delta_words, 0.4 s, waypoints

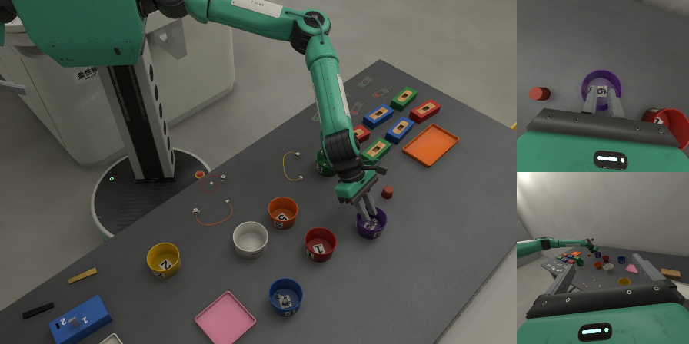R -532 596 685, 98 7 -18, -18 -1 -98, 110. L 277 950 657, 41 83 -38, -69 1 -73, 20. Camera 1010, -1 76 65, 100 1 0

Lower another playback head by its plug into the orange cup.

R left 1 away 1 tipaway 0 L left 38 up 51 away 36 open 6
